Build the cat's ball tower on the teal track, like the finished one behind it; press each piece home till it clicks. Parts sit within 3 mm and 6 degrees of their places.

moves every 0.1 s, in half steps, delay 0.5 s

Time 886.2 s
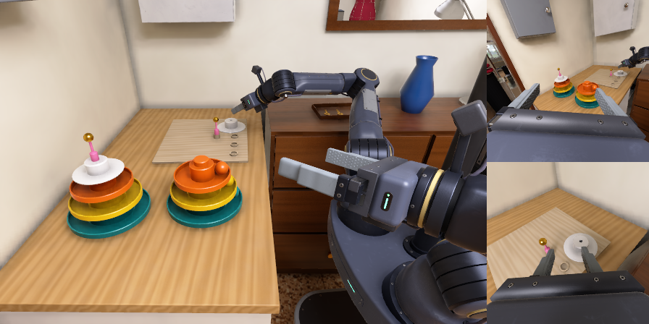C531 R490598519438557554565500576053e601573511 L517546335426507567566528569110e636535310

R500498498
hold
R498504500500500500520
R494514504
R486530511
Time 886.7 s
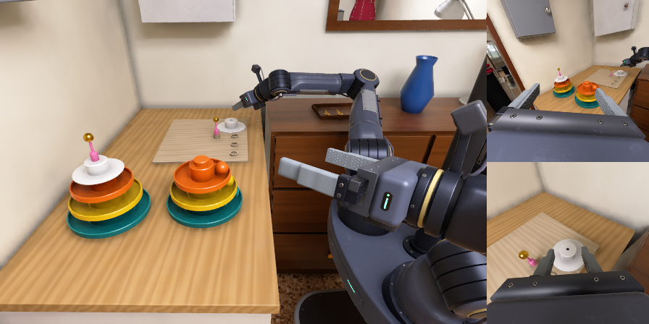C531 R491599528442556559571500570053e601574511 L517546335426507567566528569110e636535310

R477546519
R473556523
R473558525
R475554523
R475548523500500498500e477538513
R479538519
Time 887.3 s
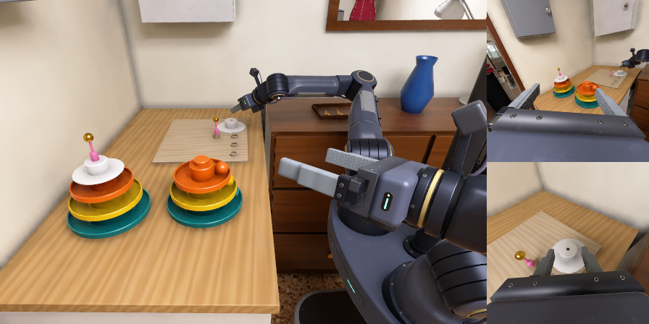C531 R490602529442556559571500570053e599575512 L517546335426507567566528569110e636535310

R483528515
R490514510
R496506504
hold
hold
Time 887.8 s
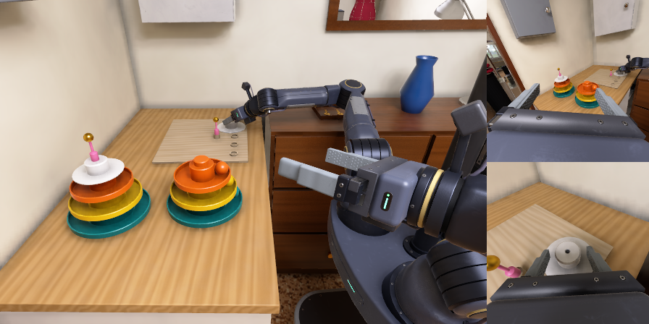C531 R482618536442557559571500570073e593584516 L517546335426507567566528569110e636535310

hold
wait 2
R502496498
hold
hold
R500498500
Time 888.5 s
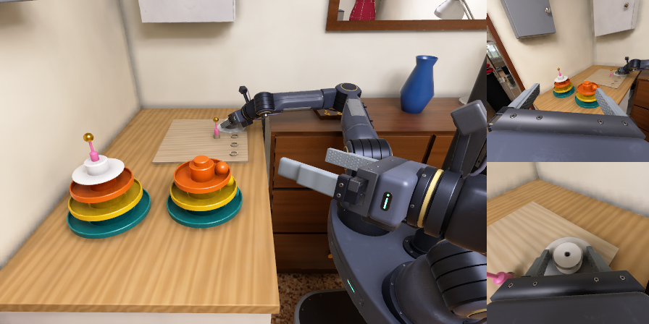C531 R480621538442557559571499570073e591587516 L517546335426507567566528569110e636535310

hold
R500498498500500500460
R500498498500500500460
R500498498500500500460
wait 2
R502498500500500502460
R502498500500500502490
R502498500500500500490
R500498498500500500490
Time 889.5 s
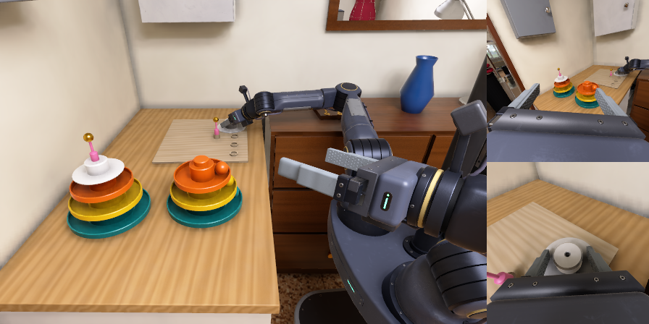C531 R480621538442557559571499570072e591587516 L517546335426507567566528569110e636535310

R500486498
R500470498500500500500
R502444494
R503422484500498500500
R505408462500492500500e509454486
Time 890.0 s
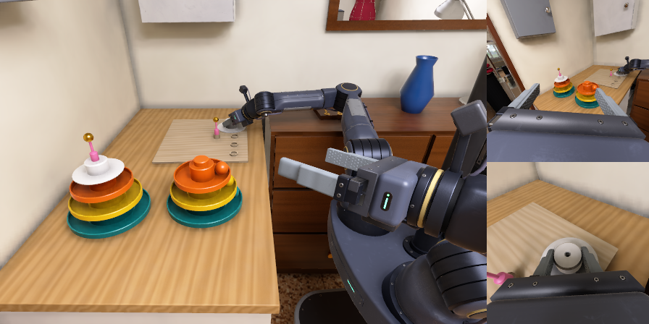C531 R480621539442557559571500570053e591587516 L517546335426507567566528569110e636535310

R508410442500488500500
R511420420500484500500
R512438404500482500500
R512456392500478500500
R514470388500476500500
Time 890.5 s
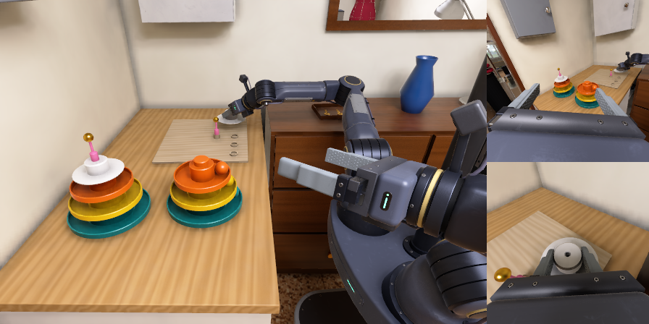C531 R480610537442557558571500571053e591580515 L517546335426507567566528569110e636535310

R514480384500476500500e502492496
R512484382500476500500
R506486382500476500500
R503488380500474500500
R496488382500474500500
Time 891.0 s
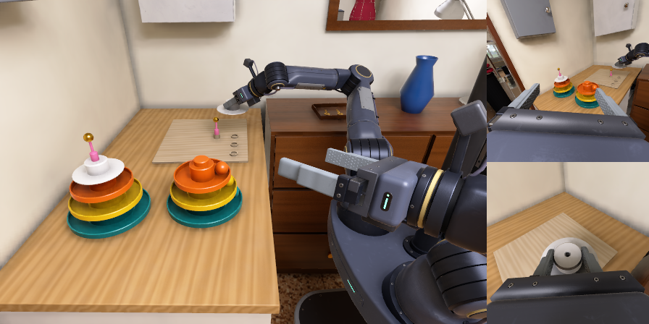C531 R483591513433557547558500582053e595570511 L517546335426507567566528569110e636535310

R493488380500474500500
R485486379500474500500
R480486381500472500500
R474486383498472500500
R468486385498472500500
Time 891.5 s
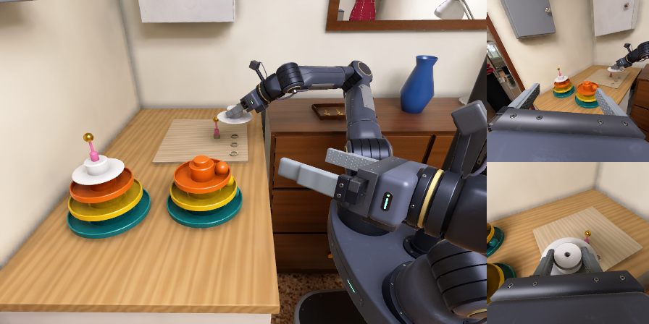C531 R485588482424557532538500592053e593567509 L517546335426507567566528569110e636535310

R462486387500474500500
R458486388500474500500
R458488394500474502500
R460490398498474502500
R464496405498476500500
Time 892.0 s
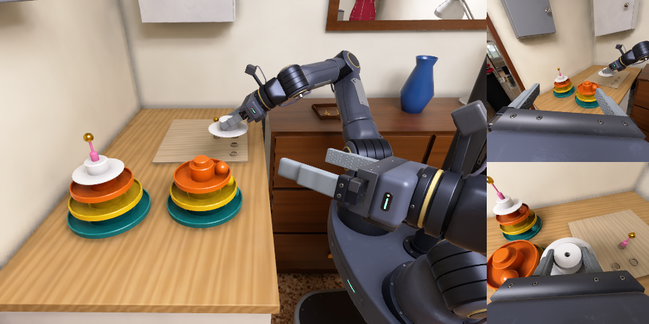C531 R480585452419557513515500599053e579558505 L517546335426507567566528570110e636535310

R469500419500480500500
R478506443500486500500
R489510470500492500500
R496508490500496500500
hold
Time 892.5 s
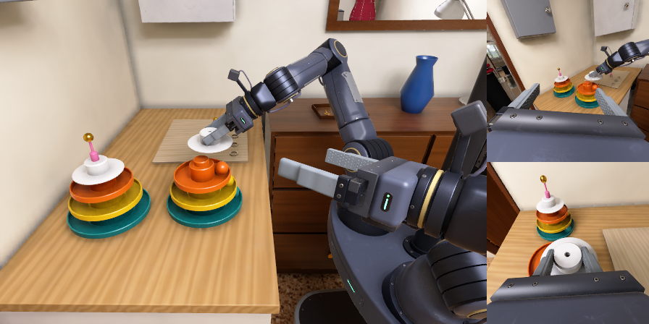C531 R470582426418557496494499600053e563546493 L517546335426507567566528570110e636535310

hold
R502500500
hold
R500508502
R500516504
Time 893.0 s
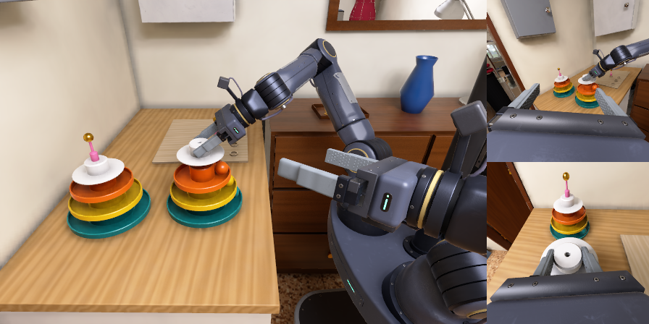C531 R465584413419557487483499599053e553546488 L517546335426507567566528570110e636535310

R500524504
R502528502
R502530500
R502532500500500498500
R500530500500500496500
R502536500500500494500
R502538502
